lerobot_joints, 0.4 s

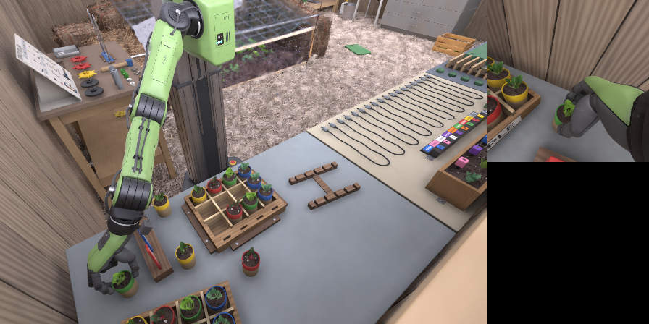R joints 43 45 37 -65 79, 520 -701 880, 25 -5 -97, -20 -98 0, 41, tips 15 18 125, 24 74 126, 6 74 125, -10 40 66. Torso joints 704. Base. Camera 892 -649 1485, -52 50 -69, 71 71 -2
{"j1.pos": 42.5, "j2.pos": 45.4, "j3.pos": 37.1, "j4.pos": -64.6, "j5.pos": 79.3, "grip.pos": 43, "thumb_x.pos": 14.6, "thumb_y.pos": 17.5, "thumb_z.pos": 124.5, "index_x.pos": 23.7, "index_y.pos": 73.7, "index_z.pos": 125.5, "middle_x.pos": 6.3, "middle_y.pos": 74.2, "middle_z.pos": 125.3, "ring_x.pos": -10.1, "ring_y.pos": 40.3, "ring_z.pos": 65.7, "t1.pos": 703.6, "forward.pos": 0.0, "left.pos": 0.0, "turn_left.pos": 0.0}

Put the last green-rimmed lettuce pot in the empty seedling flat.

{"j1.pos": 42.7, "j2.pos": 45.7, "j3.pos": 38.4, "j4.pos": -66.5, "j5.pos": 79.8, "grip.pos": 26, "thumb_x.pos": 15.8, "thumb_y.pos": 27.3, "thumb_z.pos": 123.4, "index_x.pos": 23.7, "index_y.pos": 70.8, "index_z.pos": 124.9, "middle_x.pos": 6.3, "middle_y.pos": 70.1, "middle_z.pos": 124.2, "ring_x.pos": -10.1, "ring_y.pos": 40.3, "ring_z.pos": 61.4, "t1.pos": 703.6, "forward.pos": 0.0, "left.pos": 0.0, "turn_left.pos": 0.0}
